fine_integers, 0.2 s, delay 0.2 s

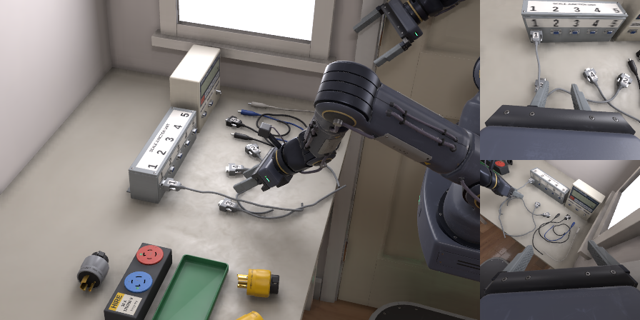R 381 -269 258, 69 32 -65, 62 -72 30, 110. L 567 116 56, 72 -7 -69, -9 -100 0, 44. Camera 185 1308 1058, 25 -76 -60, -94 -33 3
38144,-26879,25810,-25914,-11627,-13060,11000,56735,11608,5614,28504,-1257,12241,4383

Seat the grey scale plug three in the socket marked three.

38161,-26897,25796,-25913,-11629,-13075,11000,58271,13280,3803,28511,-1257,12233,4383
